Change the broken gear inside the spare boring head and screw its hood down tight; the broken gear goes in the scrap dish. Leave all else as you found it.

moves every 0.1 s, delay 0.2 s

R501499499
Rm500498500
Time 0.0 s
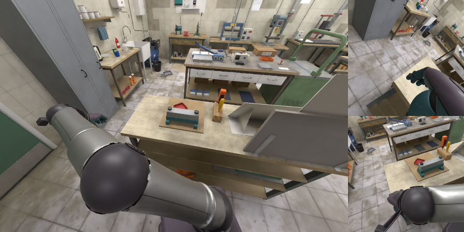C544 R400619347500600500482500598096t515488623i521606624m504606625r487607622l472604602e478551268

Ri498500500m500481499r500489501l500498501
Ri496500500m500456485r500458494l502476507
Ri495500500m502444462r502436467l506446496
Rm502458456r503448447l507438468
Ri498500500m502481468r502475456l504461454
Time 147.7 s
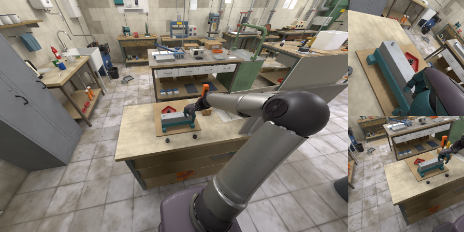C544 R528640386502600500430502572023t516519624i516571625m506543573r490540566l479539559e565544294

R516553485500469501500r500500499
R508544491500478501500
R503533495500486500500
R501519497
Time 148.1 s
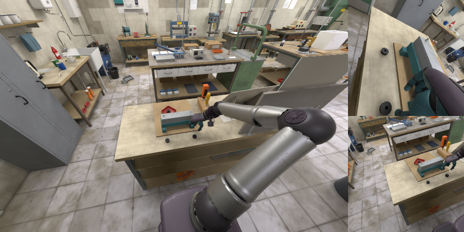C544 R537657378500600500406500535026t515518624i515575626m506543574r490540567l479539560e584559299

hold
R500502499500499500500
R500500499
hold
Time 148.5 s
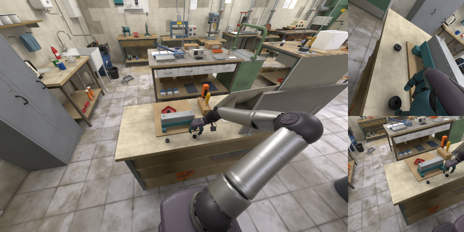C544 R538665377500600500403500523026t515518624i515575625m506543574r490540566l479539560e588566304

hold
R500503499
R500510498
R500515498
R500516498
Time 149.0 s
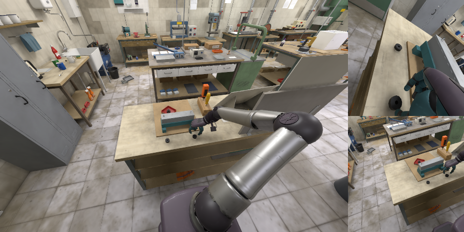C544 R538666377500600500403499522026t515518624i515575625m506543574r490540566l479539560e589566304

R500514498
R500512498
R500509498
R500507499t500502500i500499500
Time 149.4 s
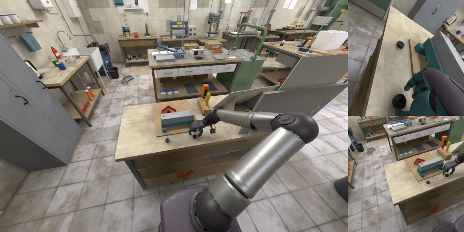C544 R538670377499600500403499522026t515518624i515575625m506543574r490540566l479539560e590569306

R500504499t500505500i500495500
R500503499
Rt500505500i500495500
Rt500504500i500495500
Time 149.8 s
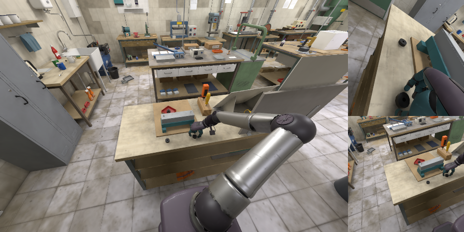C544 R538673377500600500403499522024t515520624i515574626m506543574r490540566l479539560e590570307

Rt500504500i500495500
Rt500504500i500495500
Rt499500500i500499500
Rt500505498i500494498m500500499l500500499
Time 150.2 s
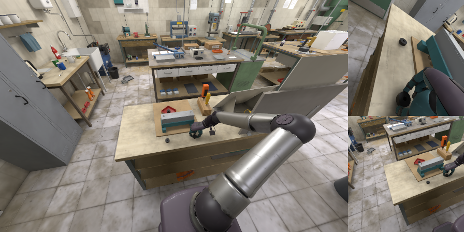C544 R538674377500600500403499522015t515525625i515568626m506543574r490540566l479539560e591571307

R499499499t500511497i501488497m500500497r500500497l500500497
R499495499t502515496i502485496l501500497
R499490499m500500497r500500497
R500483499499498500500t501515496m500500497r500500497l501501498
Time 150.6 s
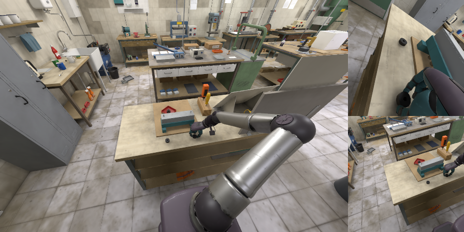C544 R538674377500600500403499522014t515526624i515566625m506543572r490540564l479539558e591571307

R500476500499496500500m500500497l500500498
R499466503500493500500m500500497r500500497l500500498
R498456506500489500500m500500497r500500497l500500498
R496446512500484500500
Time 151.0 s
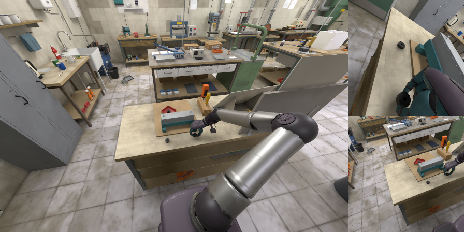C544 R538668377499600500402500520013t515527624i516566625m506544569r490540561l479540555e590568306

R494439520500479500500m500500497r500501497l500501498
R491438530500476500500
R488441538500474500500
R485448547500474500500m500501498r499501499l500501498
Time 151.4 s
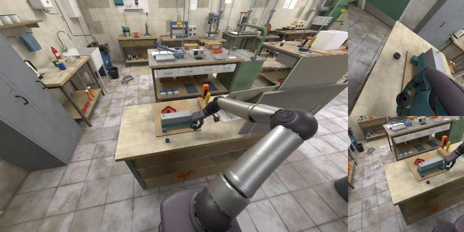C544 R537651382500600500400500502013t515527624i516566625m506544566r490540558l479540553e586565306

R484457553500475500500
R484470554500479499500
R485483550500483499500m500501499r500502499
R487497538500488499500
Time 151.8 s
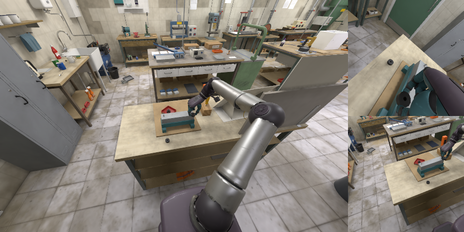C544 R532635397499600500404499474014t515527624i516566625m506544563r490541557l478541551e578570320

R491505525500493499500
R495507513
hold
R499501501500499500500
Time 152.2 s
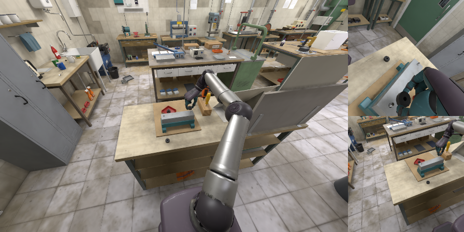C544 R529633409500600500408500461014t515527624i516566625m506545563r490543556l478542551e566581335

hold
hold
hold
R501500498
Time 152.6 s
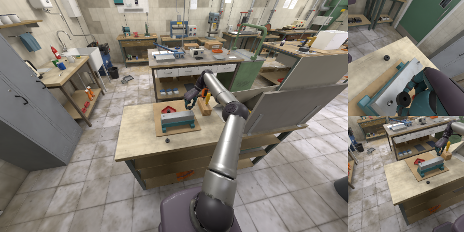C544 R529634410500600500408500460014t515527624i516566625m506545563r490543556l478542551e564583338

R503500497
R505500496
R506501495
R505501495t502514497
R505502495501500501500
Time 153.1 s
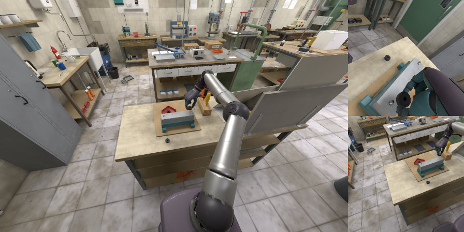C544 R529634410500600500408500460014t515527624i516566625m506545563r490543556l478542551e564583337

R505503495
R505504495
R503504496
R502505497
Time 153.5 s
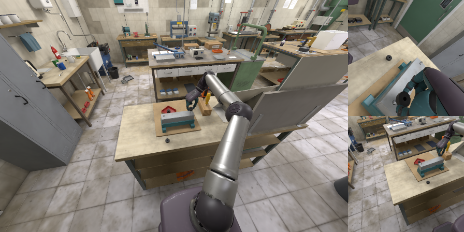C544 R531635408499600500408499460014t516527624i516566625m506545563r490543556l478542551e566582336

R501506498
R501507499
R500507499
R500506499
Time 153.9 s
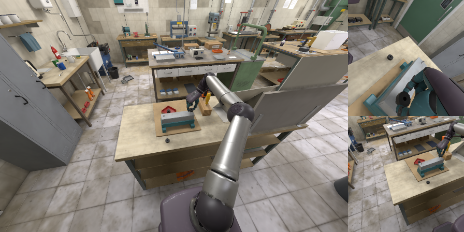C544 R532637408499600500408499460014t516527624i516566625m506545563r490543556l478542551e568582335

R500506498
R500506498
R500505498
R500503499
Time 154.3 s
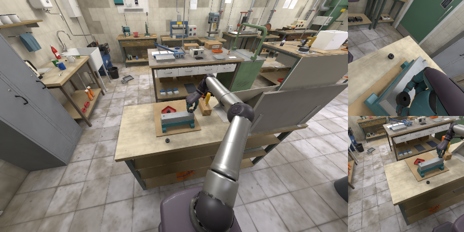C544 R532639408499600500408499460014t516527624i516566625m506545563r490543556l478542551e568583335

hold
R500499499
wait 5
R500500499500503500500
R500500499500507500500
R500500499500516500500
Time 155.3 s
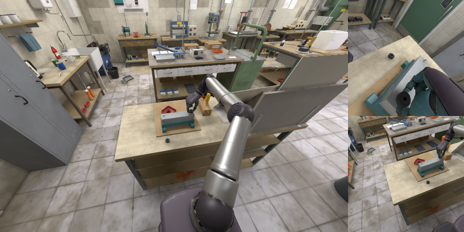C544 R532640408499600500408499460014t516527624i516566625m506545563r490543556l478542551e568583335

R500499499500527500500
R500499499500543500500
R500499498500558500500
R500500498500568500500
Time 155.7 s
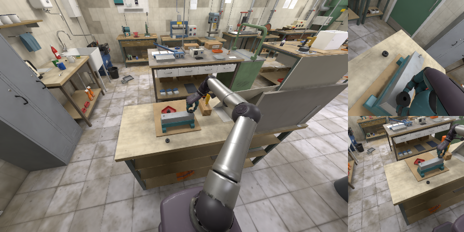C544 R532640408499600500402499479014t516527624i516566625m506545563r490543556l478542551e571580332

R500500498500572500500
R500500498500574501500
R500501498500573500500
R500500498501566500500
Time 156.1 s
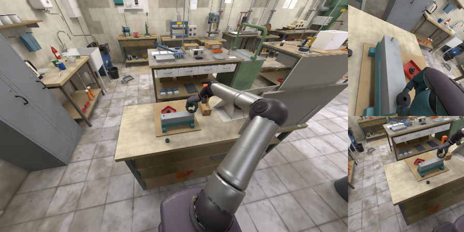C544 R531640408500600499413501550014t515527624i516566625m506545563r490543556l478542551e574564317

R500500498501558500500
R500500498501551500500
R500500497501547500500e426480491
R500500497501546500500e431488494
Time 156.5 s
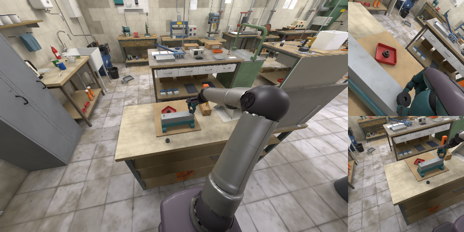C544 R532640408499600499468501595014t514527624i516566625m506545563r490543556l478542551e556547307

R500500498500545499500
R500500498500547499500
R499500498499552499500e433508506
R499499498500557499500
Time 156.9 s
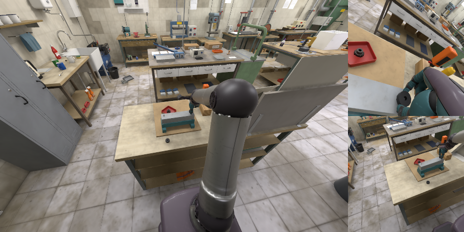C544 R532640408498600500519501598013t515528624i516567626m506545563r490543556l478542551e535542305

R500500499499563498500
R500499499499569498500
R499499499499572498500
R499500499499574498500
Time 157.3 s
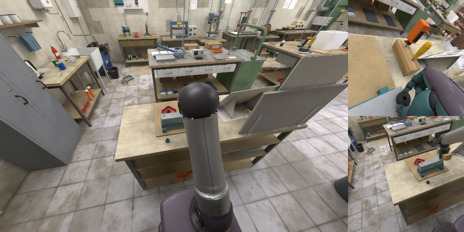C544 R532640408498600500574502568014t516528624i516567626m506545563r490543556l478542551e515545308

R499500499499574499500
R498500498498572499500
R498500498498562500500
R498500498498549500500
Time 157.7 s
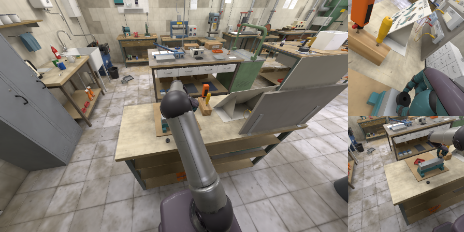C544 R533640408499600502600501492014t515527624i516566625m506545563r490543556l478542551e502558320

R499500498498533500500
R499500498499520500500t502511497i501489497
R499500498499508501500t500504499i500496499
R499500499500498501500t499499500i500501500
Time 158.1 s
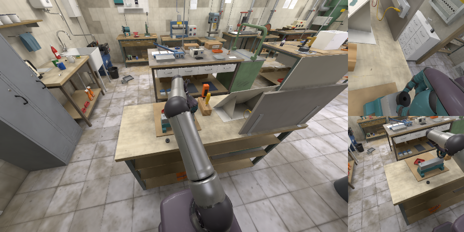C544 R532640408500600501582500442014t515527624i516566625m506545563r490543556l478542551e504573333

R499498499499486501500t499497500i500503500
R499496498500473500500t499495500i500505500
R500495498500456500500t500493500i500507500m500499505r500498504l500499504e491463467
R501494498501442500500t500495500m500498507r500499504l500499503e496451455
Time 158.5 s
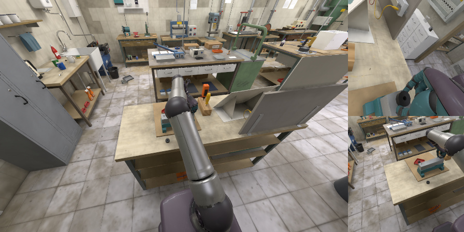C544 R532640408499600500584501445018t515525624i516569626m506545563r490543556l478542551e504574334

R502494499501431500500i499503500m500499508r500498507l501498506e505446449
R501494499501427499500m500500506r500500504l500500503e516447448
R500495499501425499500i500499500m500500505r500500503l500500503
R499496498501425499500r500500502l500500502
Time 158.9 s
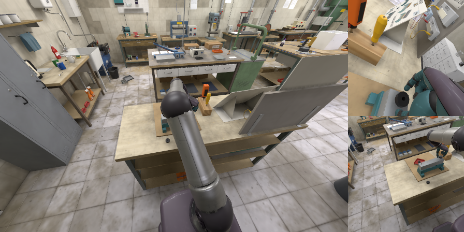C544 R532639408498600500600502505025t515519624i515575626m506544570r490541561l478540555e502560322

R500497498501429500500r500500502
R500497498502433500500
R501497499502440500500r500500502l501500501
R501497500502446500500r500499501
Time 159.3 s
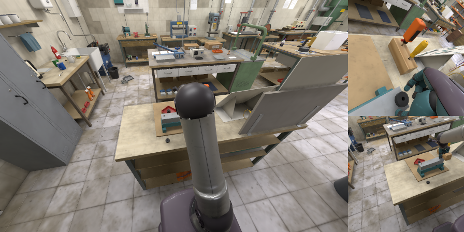C544 R532638408499600498565502576025t515519624i515574626m506543574r490541564l478540558e513546308

R502497500502451500500r500499501
R502497500502453500500l500499501
R502497500502452501500
R502497500502451501500
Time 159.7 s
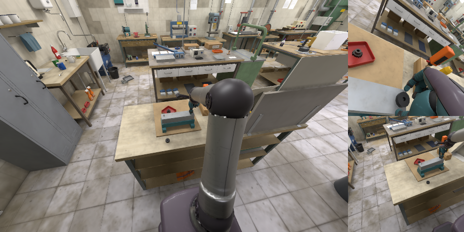C544 R531638408500600498510502599025t515519624i515574626m506543574r490540566l479540559e532541304

R501497500501448502500
R501497500501441502500e583543519
R501498501501433502500
R503499501501428502500
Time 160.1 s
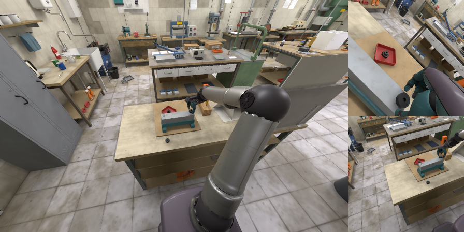C544 R531638408501600499456502590025t515519624i515574626m506543574r490540566l479539560e555546306

R503500500501426502500
R503502499501425502500
R502504498500429502500
R502505498500440501500
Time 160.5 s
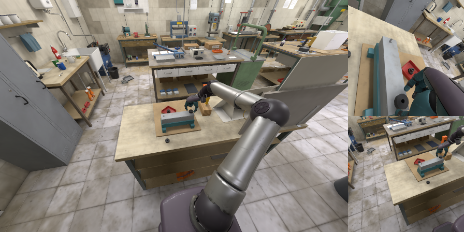C544 R531638408501600500405501532025t515519624i515574626m506543574r490540566l479539560e575564317

R501505497499454501500t500505500i500494500
R501503497499469500500
R501501497499481500500t500505500i500494500
Rt500504500i500494500
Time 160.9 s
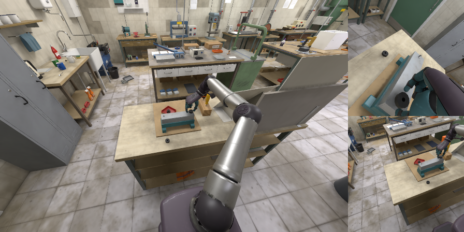C544 R531640408499600501405500468022t515521624i515572626m506543574r490540566l479539560e572581332

Rt500499500i500494500
Ri500494500
Rt500505499i500495499
Rt501512498i501491497m500500498r500500498l500501498
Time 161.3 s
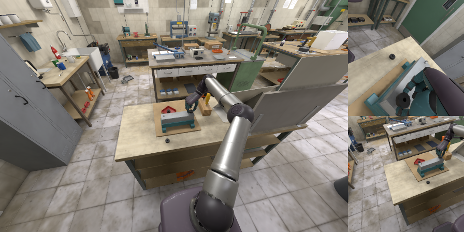C544 R531640408499600500409499457017t515523625i515566626m506543574r490540566l479539560e569584336

Rt501516497i502489496m500500497r500500497l501500497
R500500499500502500500t501514497i502488496m500500497l501501497
R500499499500504500500t501515497i502486496m500500497r500500497l501501497
R500499499500512500500m500500497r500500497
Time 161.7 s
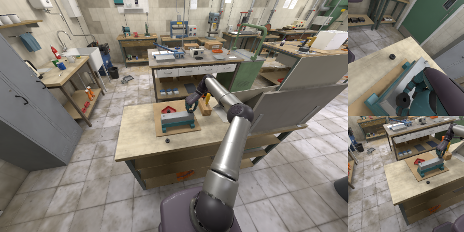C544 R531640408499600500409500458015t515525624i515565625m506544572r490540564l479539557e568584336

R500499499500522500500m500500497l500500498
R500499500500539500500t501515496i502486496m500500497r500500497l500500498
R500499500500554500500m500500497l500500498
R500499500500566500500i502485496m500500497r500501497l500501498
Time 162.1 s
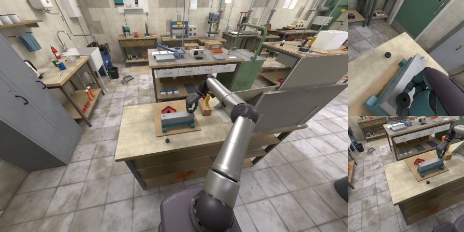C544 R531640408500600500404500472014t514525625i515565625m507544568r490540561l479540555e571582333

R500499499500572501500t502515496m500500497l500501498
R500500499500575501500
R500500499501575500500m500501498r500501498l500501499
R501500499501569500500
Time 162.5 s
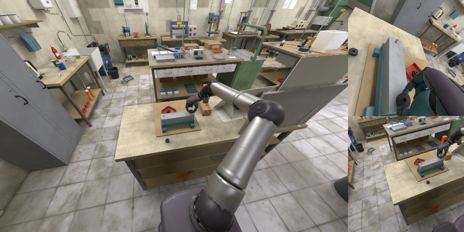C544 R531640408500600499409501542014t514525624i516564626m507544565r490541558l478541552e576567319

R501500499501561500500
R501500499501554500500t505516496r499502499
R501500498501549500500e425476490
R501499498501547499500e429485493
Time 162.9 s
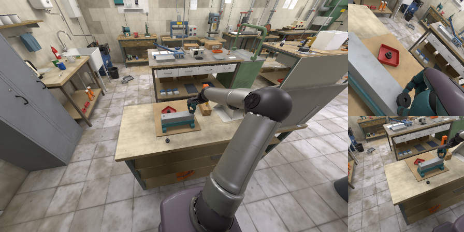C544 R531641409499600499463501593014t513525624i515565626m507545563r490542556l478542551e560549308

R501500498500546499500
R500500498500547499500
R500500498500551499500
R500499498500556499500t503514497i502484495
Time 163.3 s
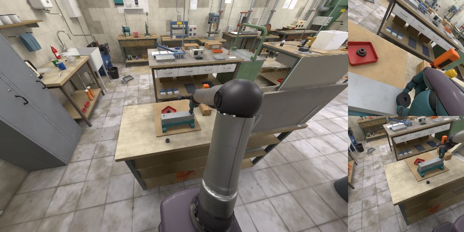C544 R532640408498600500515501599014t514526624i515566626m507545563r490543556l478542551e537542305

R500499498499562498500
R500499498499568498500
R500499498499572498500
R500499498499574498500e464545544
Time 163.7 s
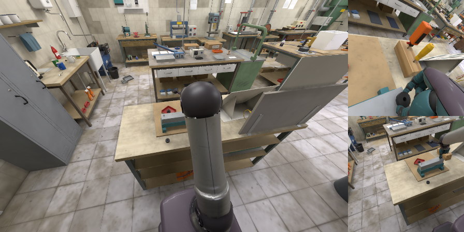C544 R532640408497600500570502571014t515526624i515565626m507545563r490543556l478542551e516545308

R499500498498575499500
R499500498498574499500
R498500497498565500500
R498500497498552500500
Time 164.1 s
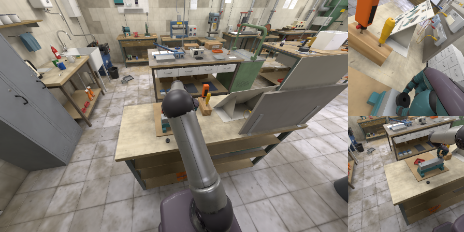C544 R533640408499600501600501496015t515525624i515565625m507545563r490543556l478542551e504557319

R498500497499535500500
R499500498499522500500t502513497i502487496
R499499498499509500500t501506499i501495499
R499499499499500501500t499499500i500501500
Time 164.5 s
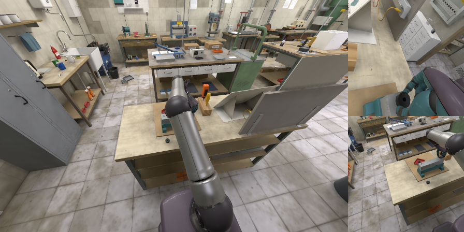C544 R532640408500600501582501443015t516525624i515565625m507545563r490543556l478542551e504572333

R499498499500488501500t499497500i500503500
R500497499500477500500t499495500i499504500
R500495499501460500500t499492500i500508500m500499504r500498504l501498502
R502494499501444500500t500496500i500508500m500499507r500499503l500499503
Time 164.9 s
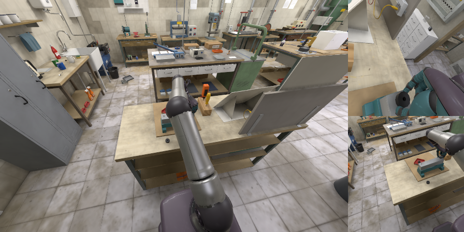C544 R532640408499600500583501444018t515523625i515568626m507545563r490543556l478542551e505573334

R501494500501433500500t500499500i500504500m500498507r500498507l501498506
R501494499500427499500m500500506r500500504
R500495499501425499500m500500504r500500504l500500503e527451452
R500496499501425499500m500501503r500500502l500500502e540457457
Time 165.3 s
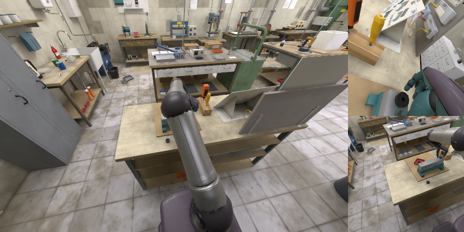C544 R533639408498600500600502501026t515519625i515576626m507543570r490541561l478540556e503561323

R499497499501428500500r500500502l500500502
R499497499501431500500
R500497499502437500500r500499501
R501497499503444500500r500499501
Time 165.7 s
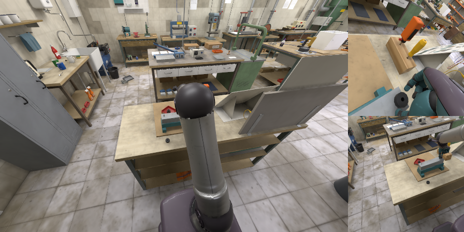C544 R532638408499600498568502574025t515519625i515575626m507544574r490541564l478539559e513546309

R502497500503449500500
R501497500502452500500r500500501
R501497500501452501500r500500501
R501497500501452501500
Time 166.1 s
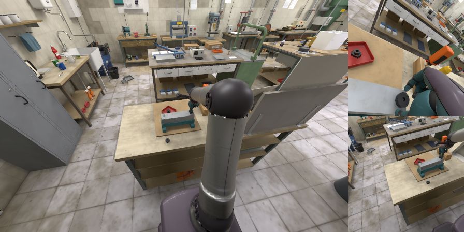C544 R531638408500600499511501599025t515519625i515575626m507544574r490540565l478539559e532541304

R502497500501449502500
R502498500502442502500e583543518
R502498500502434502500
R502499500502428502500
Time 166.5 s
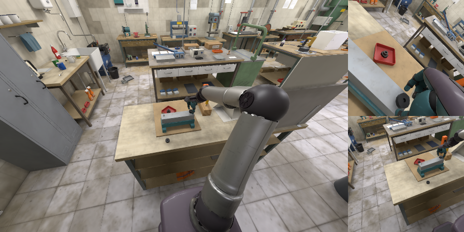C544 R531638408501600498458502591025t515519625i515575626m507544574r490540566l478539559e555546306

R503500499501426502500
R503502499500425502500
R503504498500428502500
R502505498499438501500
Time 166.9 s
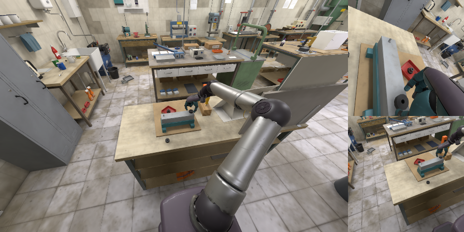C544 R531638408501600500406501534025t515519625i515575626m507544574r490540566l478540559e575564316

R501505497499452501500t500506500i500493500
R501503497499468500500
R501502498499480500500i500493500
Rt500500499i500493500
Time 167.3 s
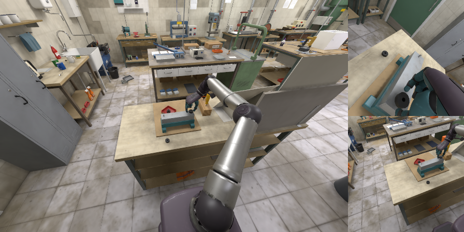C544 R531640408499600501405500469021t515522625i515572626m507544574r490540566l478540559e572581332

Rt500499500i500493500
Rt500503499i500496499
Rt500510499i501493498m499500499r500500499l501500499
Rt501516497i502488496m500500497r500500497l501500497
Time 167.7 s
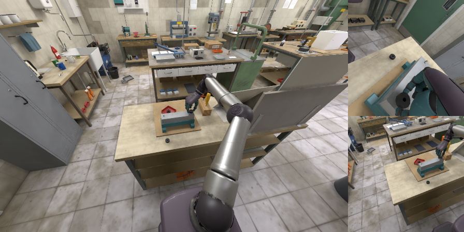C544 R531640408499600500410499457018t515522624i515566626m507544574r490540566l478540559e568585336

R500499499t501517496i502485495
R500499499500502500500i502484495m500500497r500500497
R500499499500504500500m500500497r500500497l501500498
R500499499501512500500t501511498i502489497m500500497l501500498
